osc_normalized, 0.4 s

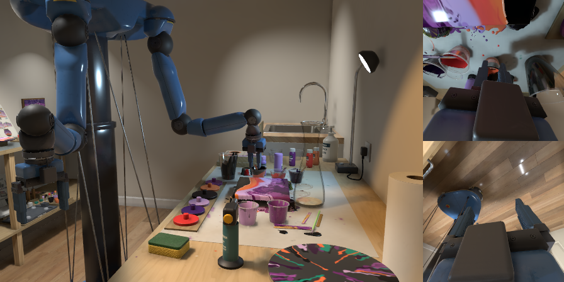R 363 -499 132, 0 0 -100, 1 -100 0, 94. L 450 420 86, -5 23 -97, -98 -22 0, 26. Base. Camera 1161 -898 426, -58 80 -15, 81 59 -1

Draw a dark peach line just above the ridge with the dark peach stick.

[0.000, 0.000, 0.000, 0.000, 0.000, 0.000, -1.00, 0.090, -0.052, 0.284, -0.007, -0.013, 0.106, 0.28, 0.000, 0.000, 0.000]
